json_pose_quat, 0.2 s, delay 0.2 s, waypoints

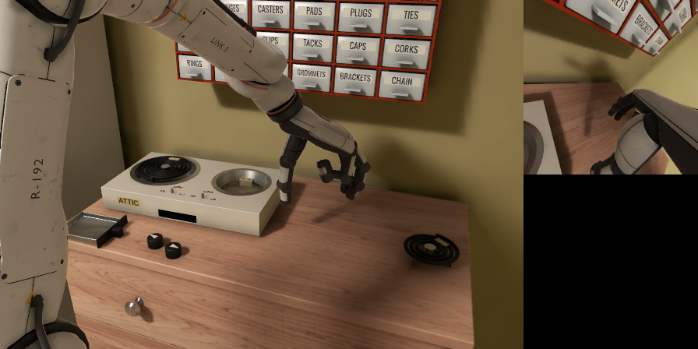R 664 89 90, 0 1 -100, 85 -52 0, 110, tips 22 1 176, 34 132 178, 9 132 178, -14 57 94, -30 55 85. Base. Camera 7 -363 505, 66 61 -43, 68 -74 0
{"arm": {"position": [0.664, 0.089, 0.090], "rotation": [0.002, -0.872, -0.489, -0.002], "gripper": 0.110, "thumb": [0.022, 0.001, 0.176], "index": [0.034, 0.132, 0.178], "middle": [0.009, 0.132, 0.178], "ring": [-0.014, 0.057, 0.094], "little": [-0.030, 0.055, 0.085]}, "base": [0.000, 0.000, 0.000]}

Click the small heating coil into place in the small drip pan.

{"arm": {"position": [0.693, -0.009, 0.083], "rotation": [-0.005, -0.920, -0.391, -0.005], "index": [0.033, 0.132, 0.178], "little": [-0.030, 0.055, 0.084]}}
